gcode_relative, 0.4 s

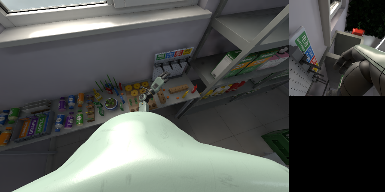R 616 -265 1047, 56 -79 -25, 3 -28 96, 59, tips 19 17 149, 31 95 150, 8 96 150, -14 48 79. Base. Camera 97 -9 1679, 50 -7 -87, -14 -99 0

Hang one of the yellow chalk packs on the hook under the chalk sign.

G91 G1 X-28.5 Y-49.1 Z-22.8 A15.1 B1.2 C8.3 S64.9
